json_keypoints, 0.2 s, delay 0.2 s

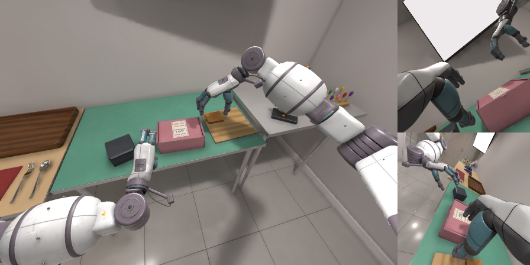R 729 -155 216, 2 10 -100, 8 99 10, 90, tips 21 2 154, 30 113 154, 6 113 155. L 602 118 161, 83 -3 -55, -55 3 -83, 90, tips 21 -2 154, 30 -113 155, 6 -113 155. Base. Head -8 46. Camera 199 -12 636, 69 -10 -72, -14 -99 0
{"right": {"points": [726.4, -166.8, 335.1, 724.5, -209.7, 210.3, 733.5, -100.6, 221.1], "thumb": [21.1, 2.3, 153.5], "index": [29.8, 112.8, 154.4], "middle": [5.6, 112.7, 154.6]}, "left": {"points": [501.9, 121.4, 227.2, 571.3, 119.5, 114.9, 632.3, 116.7, 206.6], "thumb": [20.9, -2.3, 153.7], "index": [30.1, -112.8, 154.8], "middle": [5.8, -112.9, 155.0]}, "base": [0.0, 0.0, 0.000], "head": [-0.139, 0.799]}

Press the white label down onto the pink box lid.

{"right": {"points": [727.2, -169.9, 335.9, 724.8, -213.4, 211.3, 733.8, -104.2, 221.6], "thumb": [21.8, 2.9, 153.5], "index": [29.8, 113.0, 154.3], "middle": [5.7, 112.9, 154.6]}, "left": {"points": [502.4, 122.8, 227.3, 571.8, 120.9, 115.0, 632.8, 118.1, 206.9], "thumb": [21.1, -3.1, 153.8], "index": [30.1, -112.6, 154.8], "middle": [5.9, -112.9, 154.9]}, "base": [0.1, -0.1, 0.000], "head": [-0.138, 0.799]}
